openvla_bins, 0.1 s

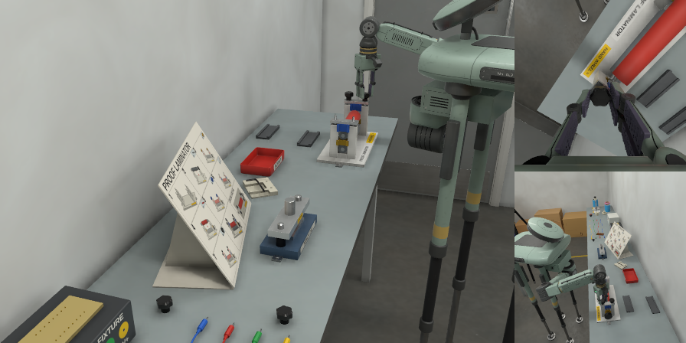R 417 -305 2001, 3 91 41, -95 15 -29, 32. Base. Camera 735, -3 -91 -41

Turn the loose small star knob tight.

128 128 128 129 169 146 51 128 128 128
